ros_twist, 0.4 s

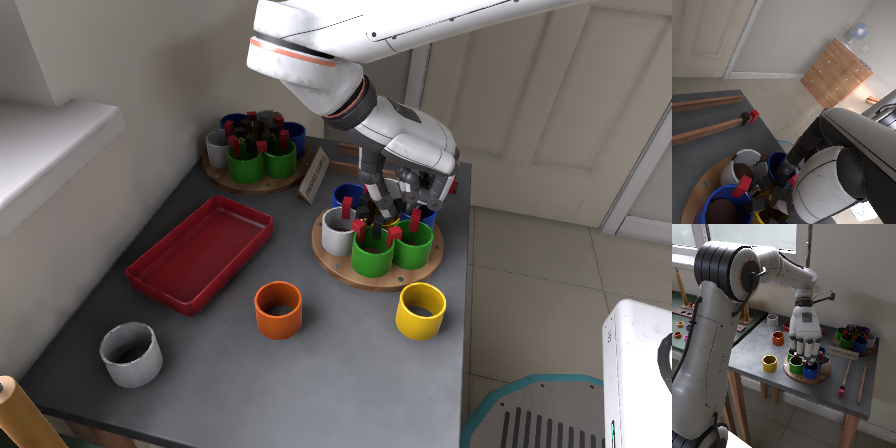R 520 -44 64, -6 -4 -100, -81 -58 7, 0, tips 21 51 176, 23 81 177, 9 62 98, -14 57 88, -30 56 78. Base. Camera 432 476 493, 25 -70 -67, -93 -37 5

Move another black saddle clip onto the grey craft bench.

twist: {linear: {x: 0.000, y: 0.000, z: 0.011}, angular: {x: 0.00, y: 0.00, z: 0.00}}
gripper: {position: 0.000}
thumb: {thumb_x: 0.000, thumb_y: 0.000, thumb_z: 0.000}
index: {index_x: 0.000, index_y: 0.000, index_z: 0.000}
middle: {middle_x: 0.000, middle_y: 0.001, middle_z: -0.010}
ring: {ring_x: -0.001, ring_y: 0.003, ring_z: -0.011}
little: {little_x: -0.001, little_y: 0.003, little_z: -0.010}
cmd_vel: {linear: {x: 0.000, y: 0.000}, angular: {z: 0.000}}
